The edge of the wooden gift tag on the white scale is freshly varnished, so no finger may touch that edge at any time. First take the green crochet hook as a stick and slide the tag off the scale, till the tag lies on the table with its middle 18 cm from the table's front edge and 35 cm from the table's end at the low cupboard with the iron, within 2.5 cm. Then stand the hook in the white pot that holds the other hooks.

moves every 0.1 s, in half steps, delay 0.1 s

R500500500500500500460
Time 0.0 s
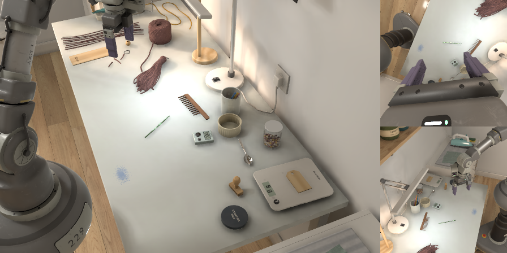C542 R438684545500600500539500592094e410595471

R500504500500498500460
R502510499502494499460
R505526496502486496460
R508544493502478493473
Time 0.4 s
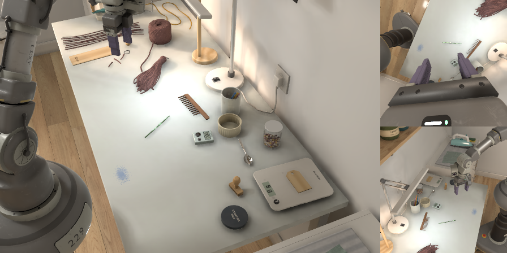C542 R439684545500600500538500592056e411595471

R512568492502466490500
R516590491504456486500
R519612489504446483500
R524630488507436481500
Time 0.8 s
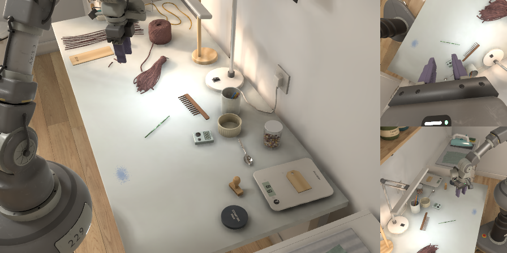C542 R440694544505600502522497597040e412596473

R525642486506430479500
R525648486507426478500
R524652485507424478500
R522652486509422477500
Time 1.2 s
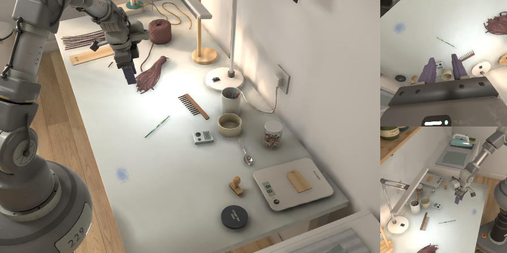C542 R444715542514599508487494599040e415600477

R522652486507422478500
R521652487507424478500
R521646487507426478500
R518638487507430481500
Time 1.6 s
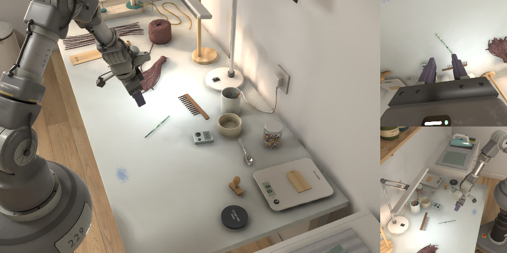C542 R448738540520596518450495586040e418609486

R516620488506438482500
R513600491505448485500
R510576494505462488500
R507552496503474492500
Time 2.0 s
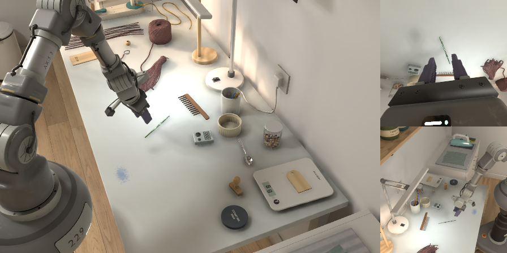C542 R450756539522594527425498566040e415622497

R505532496503484495500
R503516497502490496500
R502508499
hold
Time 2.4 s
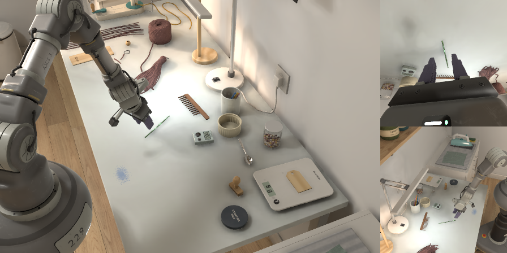C542 R451761538522593530419500559040e411628502

hold
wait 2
R501506502503500497480
R502512506509500495500
R506526513516502488500e425558541
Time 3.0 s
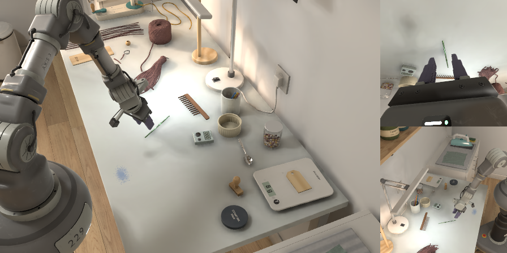C542 R451761538522593531419500558040e410629503

R511534519527502482500
R515542527534502476500
R518544530539500472500
R518542527535500473500
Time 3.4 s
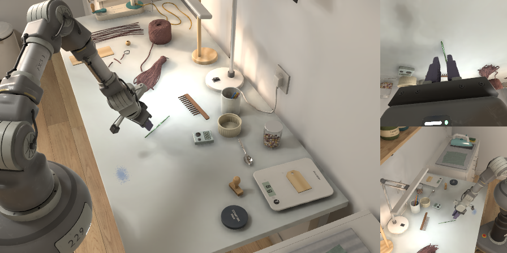C542 R452766541528587540419499559020e399639509

R514538522529500478500
R510534515519500486500
R507530508
R503524503506500495500
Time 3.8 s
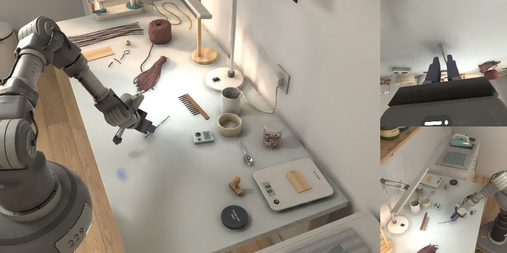C542 R454772544538576552419500559020e388655514

R501518502
hold
hold
hold
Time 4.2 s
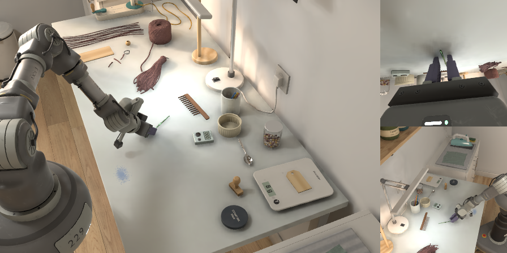C542 R455775545540574554419500559020e387660515

R500506500498500501480
hold
hold
hold
hold
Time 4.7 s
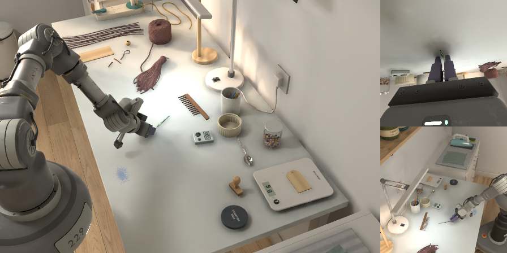C542 R455775544540574554419500559003e387660515

hold
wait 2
R500494500e494496500
R501480502
R500452500
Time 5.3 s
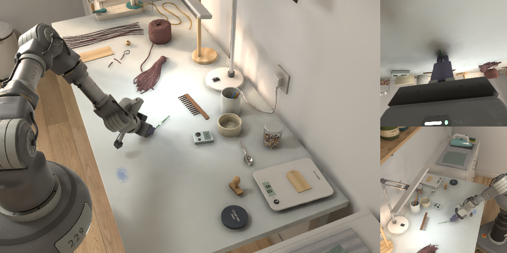C542 R455775544539574554419500559003e387660515

R500428500
R500426500
R500438500e495442488
R500460500
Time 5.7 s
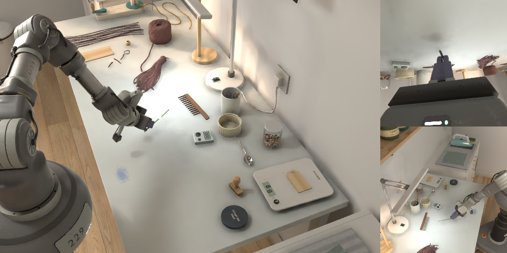C542 R455766545539574554419500559003e386652514

hold
hold
hold
hold
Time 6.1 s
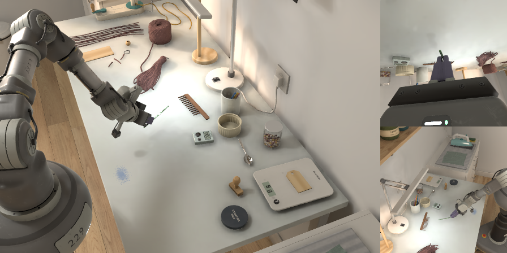C542 R455762545539575554419500559003e386647513

R510486494495494494500
R522472486488486489500
R546446474475474480500
R567426461460462472500
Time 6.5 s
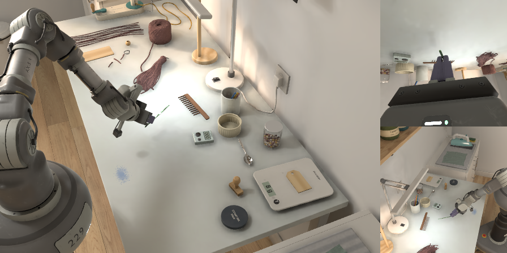C542 R456760544540575553417504556003e386647512

R590418448450452464500e526440481
R605422441445448461500e531452484
R615432435442444458500e531472489
R621440432442444458500e533488495
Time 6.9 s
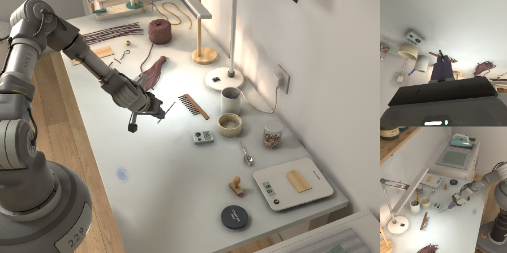C542 R469749537541580544410530531003e389638510

R624444430441444456500
R625446431444444456500
R625446431442444455500e528530508
R625446431442444455500e522544513
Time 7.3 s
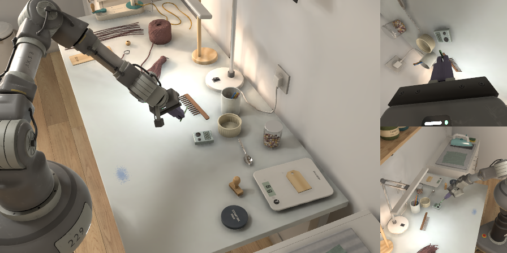C542 R487741526548581533415553493003e394637509

R625446434442444455500e522558516
R622452434441444456500e526572517
R622460437441444456500e527590519
R618470438441444456500e531606518
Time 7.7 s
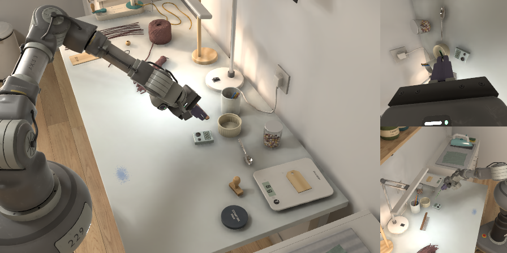C542 R505733516557578524436561453003e398644511

R618480440442444455500e539622514
R615488440442444455500e546634508
R615494443442442455500
R613496444442442455500
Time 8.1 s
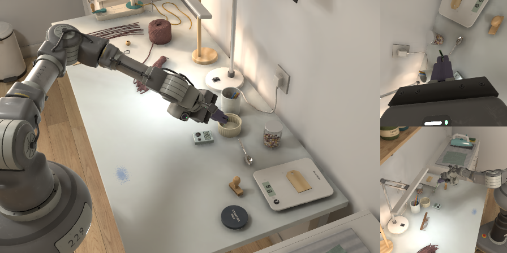C542 R522730507567571519467552421003e404660513

R612500446444442456500e564650476
R612502446446444456500
R606510448449448459500e572624458
R598520452453452461500e577594455
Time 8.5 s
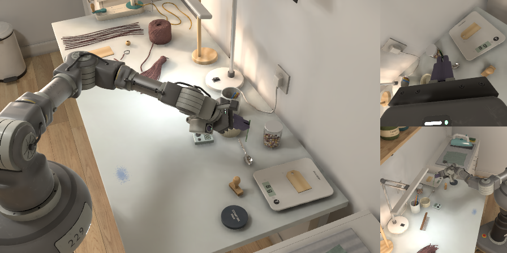C542 R539730499576562521502529404003e413680511

R587534457461460467500e574560457
R575544461469468474500e571538460
R556542470479478481500e553520470
R537534479485484486500e541510477
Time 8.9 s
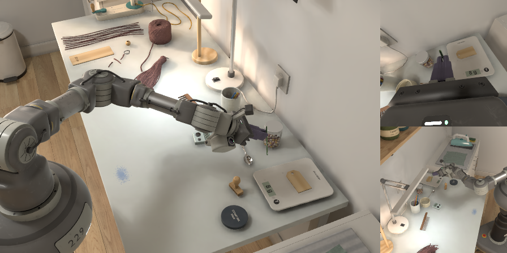C542 R552735492580554525526506404003e424692504

R521520487e526498488
R512510492496496495500e516490494
Re507488499
hold
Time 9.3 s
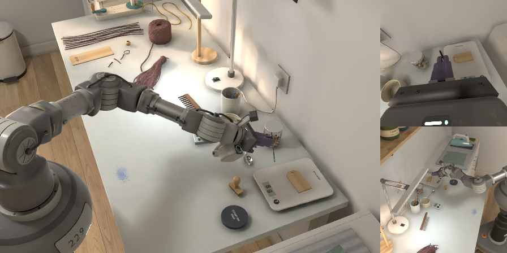C542 R556738490581552527531500405003e429693501

hold
hold
hold
R506500495
R515500493
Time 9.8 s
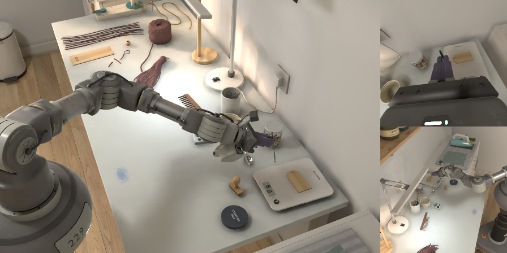C542 R556738490581552527531500405003e430692501

R529502485
R545504479
R560506472
R568510468
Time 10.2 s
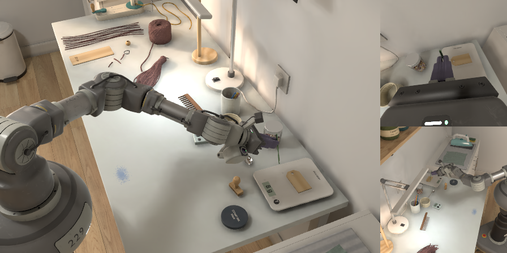C542 R560739488581552527531500405003e433692500

R560516469
R546522476e548504464
R528528486e532500475
R513530494e519498486
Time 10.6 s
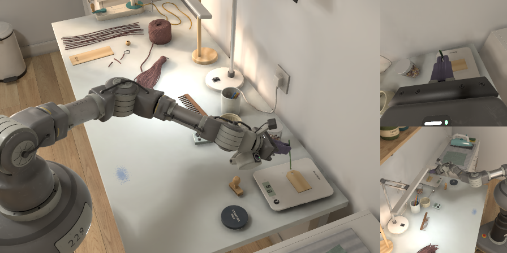C542 R569741484581552527531500405003e442692493

R506528498
R502526499
R500520500
R499516498
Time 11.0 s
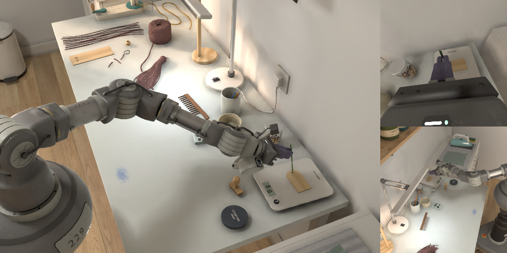C542 R570746483581552527531500405003e444692491

hold
hold
hold
hold
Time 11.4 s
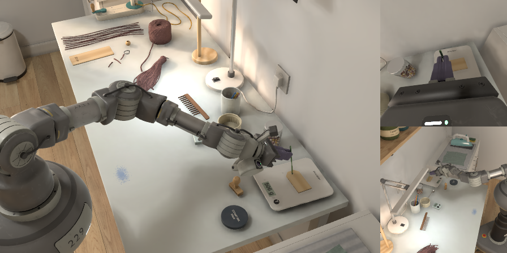C542 R570746483582551527531500405003e444694491

R485502497
R469500495
R454500492e468490527
R447498490e468478530
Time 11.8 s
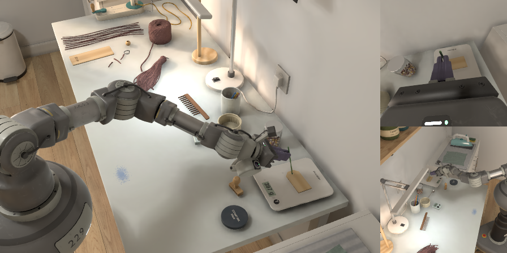C542 R568747483582551527531500405003e443694492

R444498490e468478530
R444500490
R442502492
R444500493
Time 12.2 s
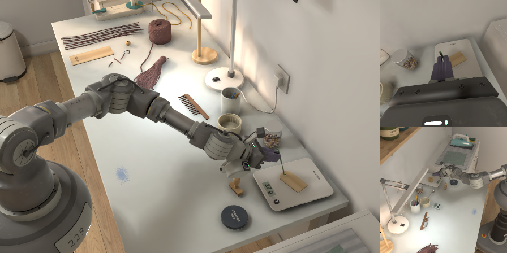C542 R560747481581552527531500405003e438691496

R444500493
R445500495
R444500496
R443502499
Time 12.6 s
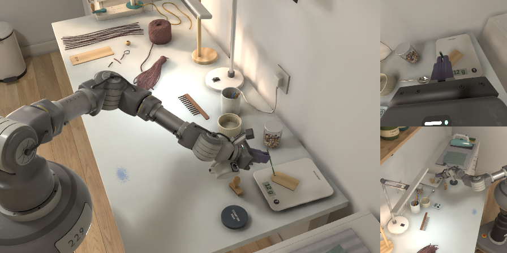C542 R552747480581552527531500405003e432691500

R443500499
R445500500
R446500502
R447500503
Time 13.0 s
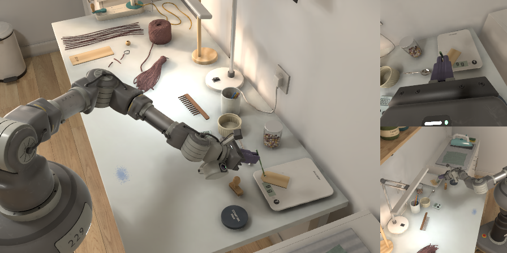C542 R543747480581552527531500405003e426692504

R450500506
R454500508
R457500508
R461502510
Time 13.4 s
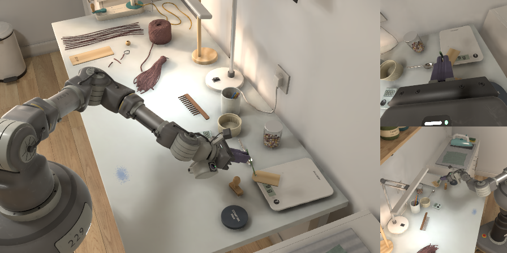C542 R536747481581552527531500405003e419692506

R464510510
R465518509500502500500
R465526509
R464528510e467506508
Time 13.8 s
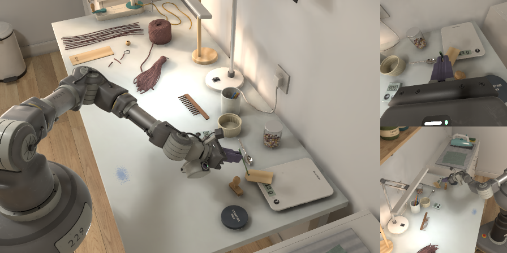C542 R530749483581552526531500405003e414692508

R464522513e471494509
R462514514500502500500e471482512
R459506517
R453502519
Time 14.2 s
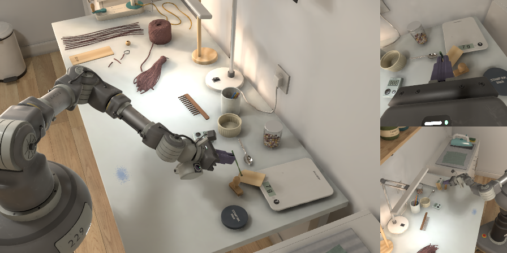C542 R525752485582551526530500405003e409693509

R447500522500502500500
R443500526500504500500
R439500524
R433500524500504500500
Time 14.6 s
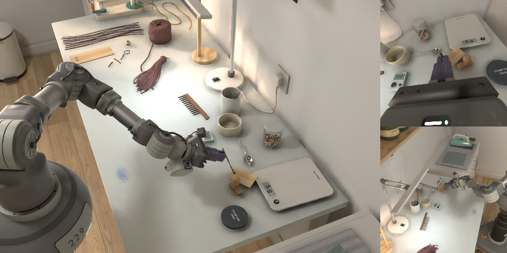C542 R518752488582551525529500404003e402691512

R426500522500504500500
R420500521500506500500
R415502518500506500500
R411500513498508501500
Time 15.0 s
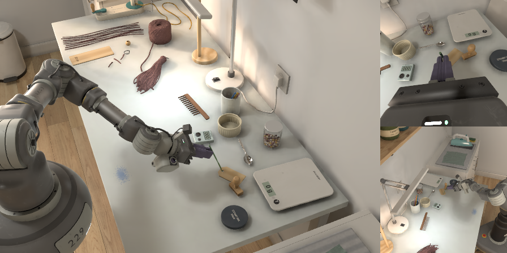C542 R507752492583551522526500403003e390689513

R410500509
R409500505500506500500
R409502502500506500500
R409502499500506500500
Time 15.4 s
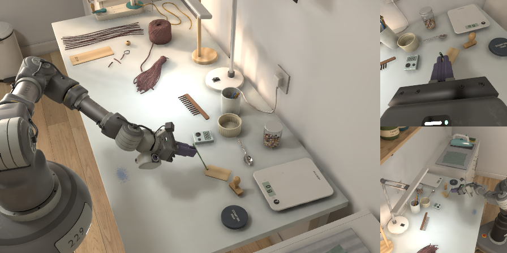C542 R493752493583552520523500403003e376686513

R408500498500508500500
R408500495
R408500492500506500500
R410500491500506500500
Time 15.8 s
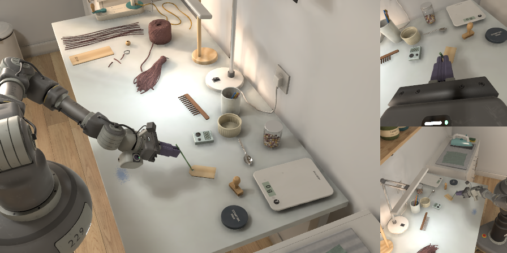C542 R480752493584551517520500402003e362684510

R410502491500506500500
R410502491500506500500
R409502489
R410500488500504500500
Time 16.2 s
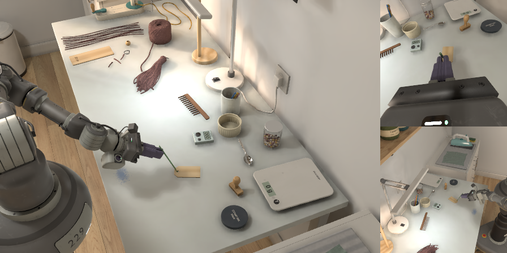C542 R466752492585551515517500401003e347683505

R410500488498504501500
R410500488
R413502488498504501500
R420500487
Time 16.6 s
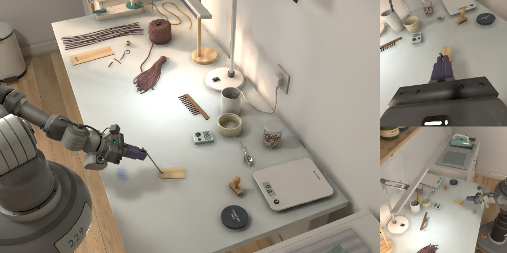C542 R453753491585552513515500401003e333680497

R433500489500502500500
R448500492e454486456
R468500493e472488474
hold
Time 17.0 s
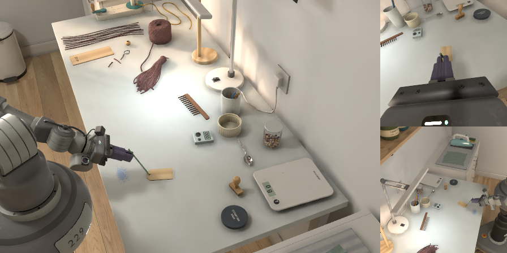C542 R443753489585552512514500401003e322678488

hold
hold
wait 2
R498496501
R497490500
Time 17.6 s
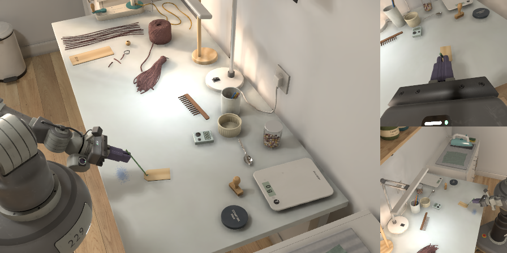C542 R442753489585552512514500401003e321677486

R496480501
R498470504e502464506
R517458520501498502500
R540448537500496503500
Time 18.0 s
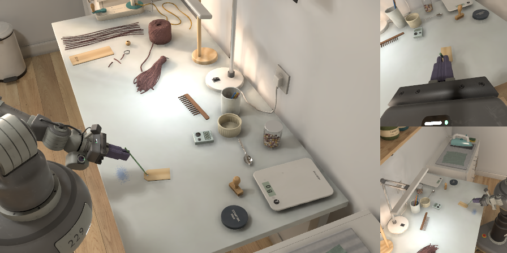C542 R441750489585552512514500401003e320674486

R567438559501494504500
R584434573501492507500
R596430583501492507500
R604428587501492507500
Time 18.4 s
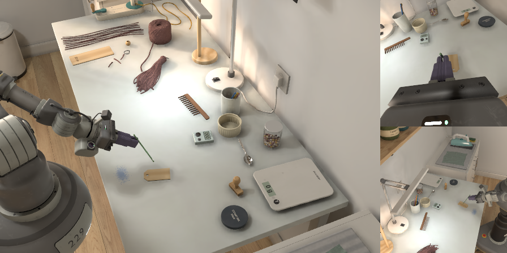C542 R450741497583554514517500401003e330663495

R608430589501492507500
R610436590502490506500
R612444593504490507500
R614452595504490507500
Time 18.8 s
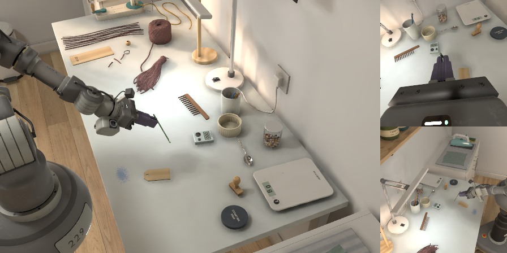C542 R466732510580558518521501402003e349649504

R615460599502490509500
R615466599502490509500
R607470596501490507500
R597474588501490507500
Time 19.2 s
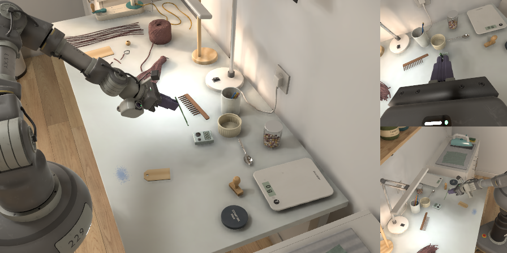C542 R483726524576561522525503403003e370638508

R584476576501490507500
R568480563
R549486545501494504500
R532490531
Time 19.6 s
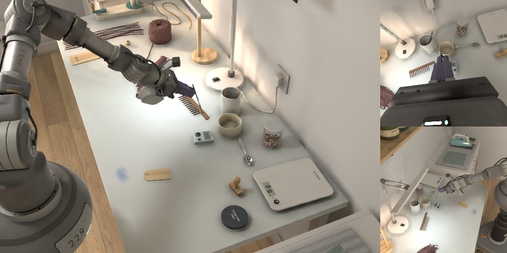C542 R496723535573563525529504404003e387633507

R517496517
R511496509
hold
hold
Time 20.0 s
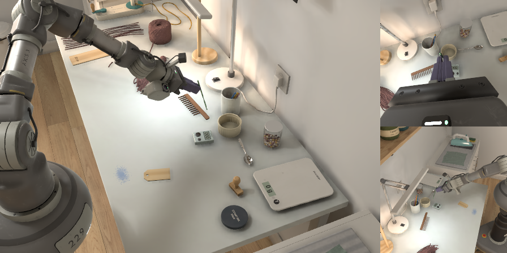C542 R499722538572564526530505405003e393631507

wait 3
R505500506501498502500
R513500512501496504500
R532500528501490510500
R548498540502486514500
